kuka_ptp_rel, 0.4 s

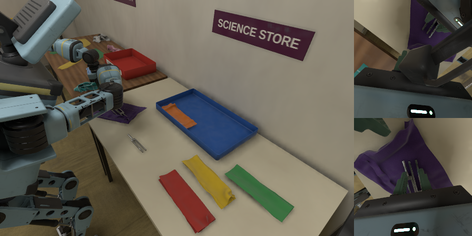R joints 109 -16 -91 58 80 -86 -18, 487 158 38, 1 0 -100, 100 5 1, 30. L joints 132 58 -112 112 95 -65 -14, 487 260 82, 7 -20 -98, -91 -41 1, 31. Torso joints 373. Base. Camera 105 -842 714, 53 58 -62, 75 -66 2

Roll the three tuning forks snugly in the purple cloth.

R: PTP_REL {A1 0.02, A2 1.09, A3 0.06, A4 1.63, A5 0.01, A6 -0.19, A7 0.00}
R: GRIP(33.9)
